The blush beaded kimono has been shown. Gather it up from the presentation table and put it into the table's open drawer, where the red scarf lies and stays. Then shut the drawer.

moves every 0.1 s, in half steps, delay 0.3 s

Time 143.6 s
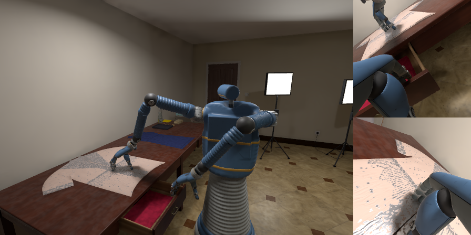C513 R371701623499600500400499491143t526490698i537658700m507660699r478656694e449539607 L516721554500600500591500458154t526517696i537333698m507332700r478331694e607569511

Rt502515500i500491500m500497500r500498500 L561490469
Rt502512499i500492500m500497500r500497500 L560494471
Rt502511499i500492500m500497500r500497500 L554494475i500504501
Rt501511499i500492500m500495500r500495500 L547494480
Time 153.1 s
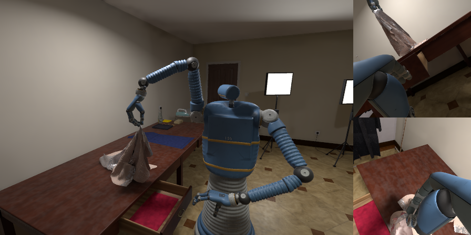C513 R430580578537592490407536489000t528566695i537592699m507592699r478588693e533471619 L553743544448584516580555476154t526518696i537333699m507332699r478331694e708655513

R599392423496498485500
R600394426496498485500
R600394426496498485500t501516494
R597396427496500485500
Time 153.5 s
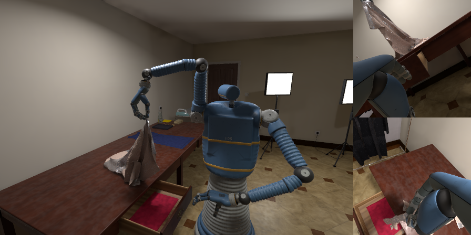C513 R444564567542590489410541488000t529566695i537592699m507592699r478587693e548474603 L553743544448584516580555476154t526518696i537333699m507332699r478331694e708655513

R593400431496500485500
R583408438
R571420448496498489500e514506489
R557436459
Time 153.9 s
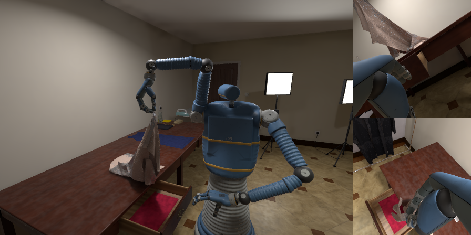C513 R457551557547588488412545487000t529566695i537592699m507592699r478587693e558476601 L553743544448584516580555476154t526518696i537333699m507332699r478331694e708655513

R542452471497498492500
R529468481
hold
hold
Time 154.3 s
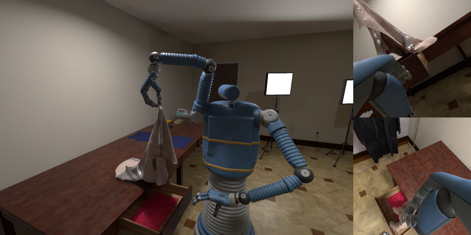C513 R468539549550585487414549487000t528566695i537592699m507592699r478587693e563477600 L553743544448584516580555476154t526518696i537333699m507332699r478331694e708655513

R504492500
hold
hold
R504494502498500499500
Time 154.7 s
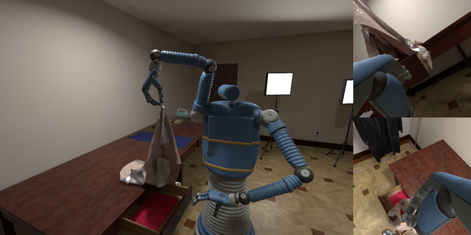C513 R471536546553584487415551487000t528566695i537592699m507592699r478587693e563477600 L553743544448584516580555476154t526518696i537333699m507332699r478331694e708655513

hold
hold
hold
hold
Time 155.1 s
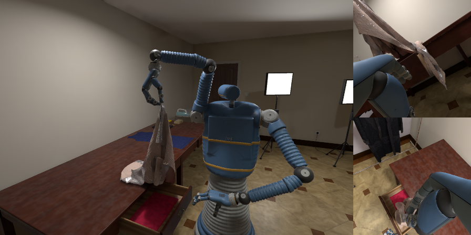C513 R471536546553584487415551486000t528566695i537592699m507592699r478587693e563477600 L553743544448584516580555476154t526518696i537333699m507332699r478331694e708655513

hold
hold
hold
hold
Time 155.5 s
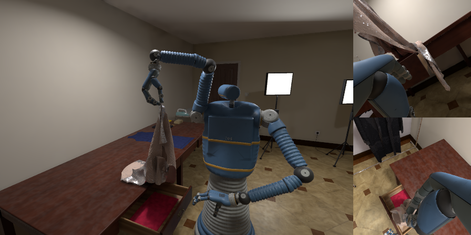C513 R471536546553584486415552486000t528566695i537592699m507592699r478587693e563476601 L553743544448584516580555476154t526518696i537333699m507332699r478331694e708655513

hold
hold
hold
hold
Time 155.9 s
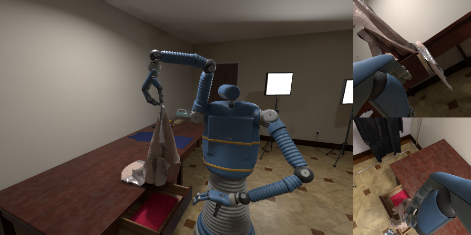C513 R471536546553584486415552486000t528566695i537592699m507592699r478587693e563476601 L553743544448584516580555476154t526518696i537333699m507332699r478331694e708655513

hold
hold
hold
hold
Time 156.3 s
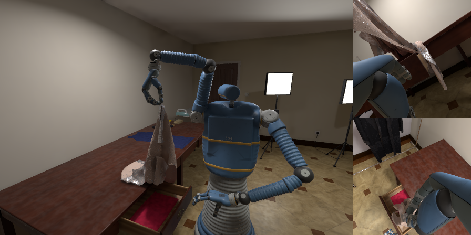C513 R471536546553584486415552486000t528566695i537592699m507592699r478587693e563476601 L553743544448584516580555476154t526518696i537333699m507332699r478331694e708655513

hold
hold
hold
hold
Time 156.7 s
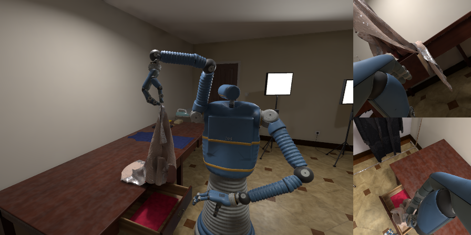C513 R471536546553584486415552486000t528566695i537592699m507592699r478587693e563476601 L553743544448584516580555476154t526518696i537333699m507332699r478331694e708655513

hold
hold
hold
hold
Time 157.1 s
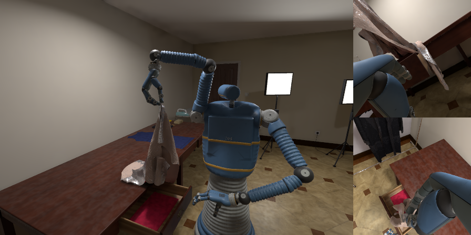C513 R471536546553584486415552486000t528566695i537592699m507592699r478587693e563476601 L553743544448584516580555476154t526518696i537333699m507332699r478331694e708655513

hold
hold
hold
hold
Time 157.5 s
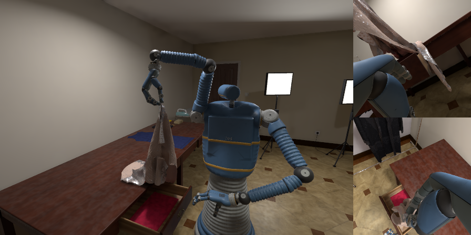C513 R471536546553584486415552486000t528566695i537592699m507592699r478587693e563476601 L553743544448584516580555476154t526518696i537333699m507332699r478331694e708655513

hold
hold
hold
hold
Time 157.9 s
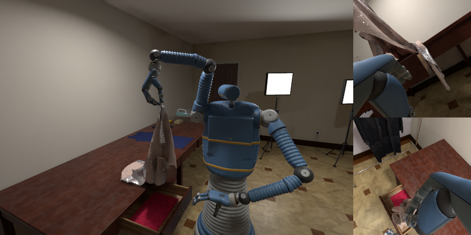C513 R471536546553584486415552486000t528566695i537592699m507592699r478587693e563476601 L553743544448584516580555476154t526518696i537333699m507332699r478331694e708655513

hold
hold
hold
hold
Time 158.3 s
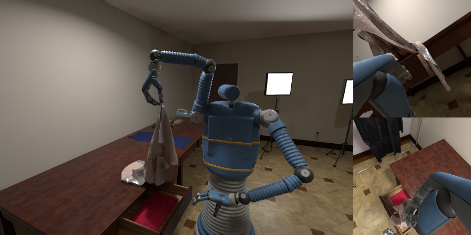C513 R471536546553584486415552486000t528566695i537592699m507592699r478587693e563476601 L553743544448584516580555476154t526518696i537333699m507332699r478331694e708655513

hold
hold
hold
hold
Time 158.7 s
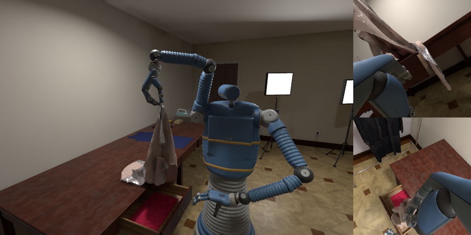C513 R471536546553584486415552486000t528566695i537592699m507592699r478587693e563476601 L553743544448584516580555476154t526518696i537333699m507332699r478331694e708655513

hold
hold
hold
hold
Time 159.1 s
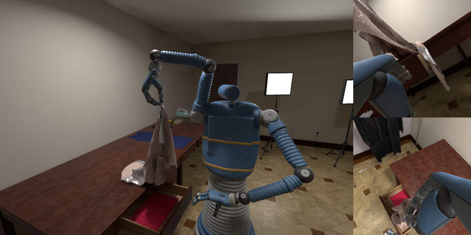C513 R471536546553584486415552486000t528566695i537592699m507592699r478587693e563476601 L553743544448584516580555476154t526518696i537333699m507332699r478331694e708655513

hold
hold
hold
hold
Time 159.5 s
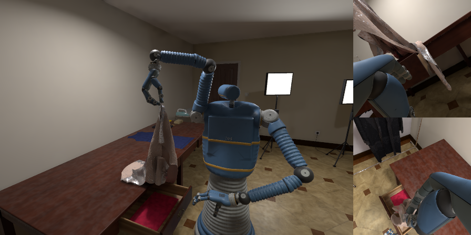C513 R471536546553584486415552486000t528566695i537592699m507592699r478587693e563476601 L553743544448584516580555476154t526518696i537333699m507332699r478331694e708655513

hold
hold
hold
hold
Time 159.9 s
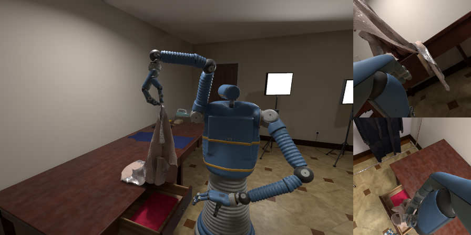C513 R471536546553584486415552486000t528566695i537592699m507592699r478587693e563476601 L553743544448584516580555476154t526518696i537333699m507332699r478331694e708655513

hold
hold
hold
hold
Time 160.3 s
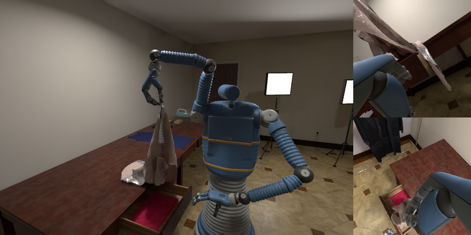C513 R471536546553584486415552486000t528566695i537592699m507592699r478587693e563476601 L553743544448584516580555476154t526518696i537333699m507332699r478331694e708655513

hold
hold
R504488502498500499500
R504478502496500500500
R504458502491500500500
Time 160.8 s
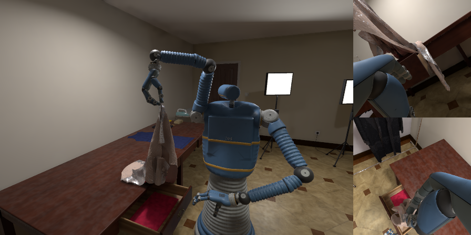C513 R471536546553584486415552486000t528566695i537592699m507592699r478587693e563476601 L553743544448584516580555476154t526518696i537333699m507332699r478331694e708655513

R504436502484500501500
R504410500477500502500
R504388500471500501500
R504368497465500503500e485480550
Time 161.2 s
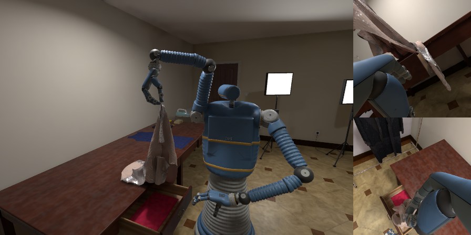C513 R471534546553583485416551485000t528566695i537592699m507592699r478587693e562476602 L553743544448584516580555476154t526518696i537333699m507332699r478331694e708655513

R503354499461500503500e482484542
R502346496457500502500e482490529
R502342496457500502500e481494517
R502342496455500501500e477494511
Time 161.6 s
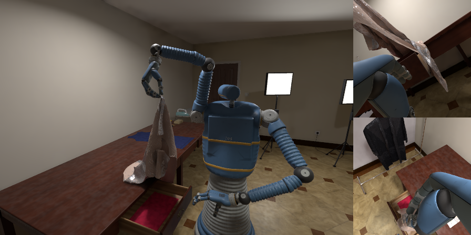C513 R471520545552581475415548479000t529566695i537592699m507592699r478587693e561473609 L553743544448584516580555476154t526518696i537333699m507332699r478331694e708655513

R502342496455500501500e476494509
R502342496455500501500e473494509
R504342497455500501500e471496510
R504342495455500501500e469496510
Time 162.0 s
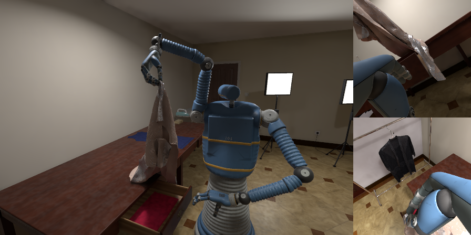C513 R471497543551575458414541469000t529566695i537592699m507591699r478587693e560472614 L553743544448584516580555476154t526518696i537333699m507332699r478331694e708655513

R504342495455500501500e466496510
R503344495455498501500e466496510
R503344495454498503500e466496510
R503346495454500503500e466496510
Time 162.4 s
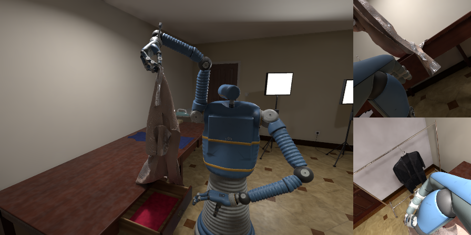C513 R470473541550565443414533461000t529566695i537592699m507591698r478587693e556471616 L553743544448584516580555476154t526518696i537333699m507332699r478331694e707655513

R503346493455500501500e466498510
R505352494455500501500e469498510
R505362494458500500500e470498508
R504380495462500500500e475500506
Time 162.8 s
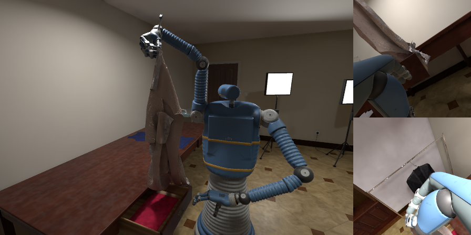C513 R470450539550552431414522455000t529566695i537592699m507591698r478587693e551470618 L553743544448584516580555476154t526518696i537333699m507332699r478331694e708655513

R504400497469500501500e479500503
R504426497476500500500e484502497
R504446500482500500500e489504490
R506468501487500498500
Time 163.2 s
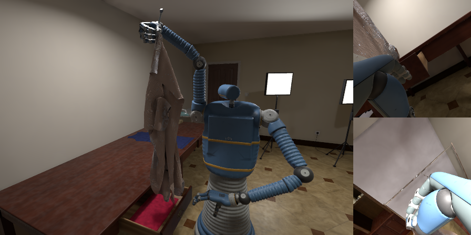C513 R470428537550538422414512451000t529566695i537592699m507591698r478587693e546469620 L553743544448584516580555476154t526518696i537333699m507332699r478331694e708655513

hold
hold
hold
hold
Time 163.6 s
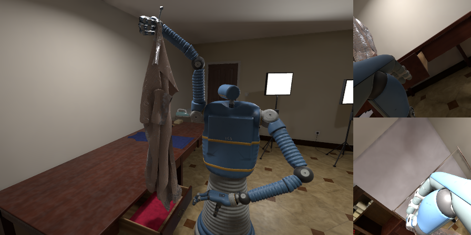C513 R470419537550531419414507450000t529566695i537592699m507591698r478587693e544470620 L553743544448584516580555476154t526518696i537333699m507332699r478331694e708655513

hold
hold
R508492502
R510492502
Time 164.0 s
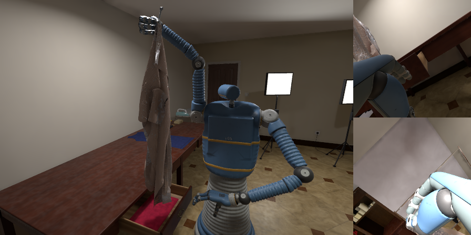C513 R470418537550529418414507450000t529566695i537592699m507591698r478587693e545470620 L553743544448584516580555476154t526518696i537333699m507332699r478331694e708655513

hold
R509494504m501494498
hold
hold
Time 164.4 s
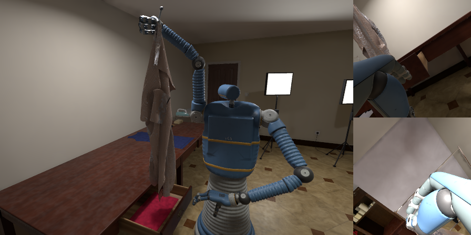C513 R470418536550529418414507450000t529566695i537592699m507591698r478587693e545470620 L553743544448584516580555476154t526518696i537333699m507332699r478331694e708655513

hold
hold
hold
hold
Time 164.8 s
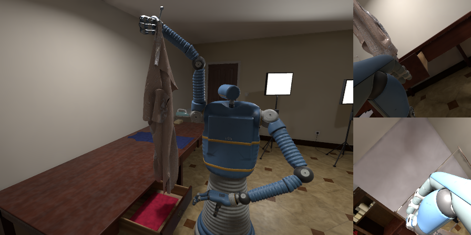C513 R471418537550529418414507450000t529566695i537592699m507591698r478587693e545470620 L553743544448584516580555476154t526518696i537333699m507332699r478331694e708655513

hold
hold
hold
hold
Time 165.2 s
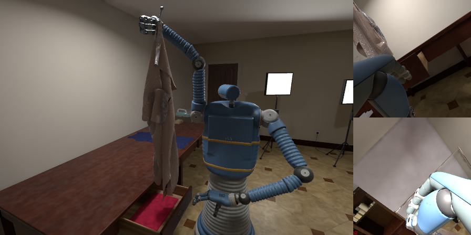C513 R471418537550529418414507450000t529566695i537592699m507591698r478587693e545470620 L553743544448584516580555476154t526518696i537333699m507332699r478331694e708655513

hold
R503504504502500501500
R499516502504500500500e492506474
R494538499511500501500e490510460
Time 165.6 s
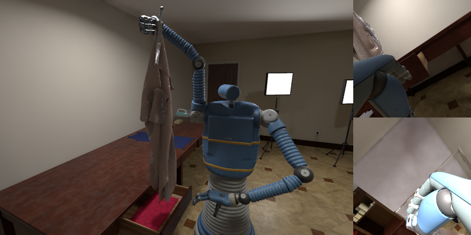C513 R471418537550529418414507450000t529566695i537592699m507591699r478587693e545470620 L553743544448584516580555476154t526518696i537333699m507332699r478331694e708655513

R488560497516500499500e491512454
R485588495523500498500e491512454
R478610494529500499500e490514455
R478628494535500497500e490516451
